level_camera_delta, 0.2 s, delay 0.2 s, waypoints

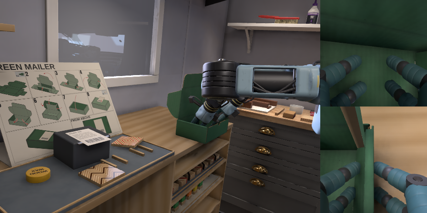R 271 306 1132, -50 79 36, 59 0 81, 11, tips 19 -22 130, 19 5 131, -19 5 130, -19 -31 131. L 185 312 1037, -20 79 58, 54 -40 74, 30, tips 18 23 131, 19 -23 131, -19 -17 127, -19 23 131. Base. Camera 1226, 2 22 97, 100 -8 0

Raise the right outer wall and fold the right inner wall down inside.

R500500500500499501489t500525490i500464472m500467474r500531490 L499515499500500500499t500499500i500501499m500457503r500499500 B500500500
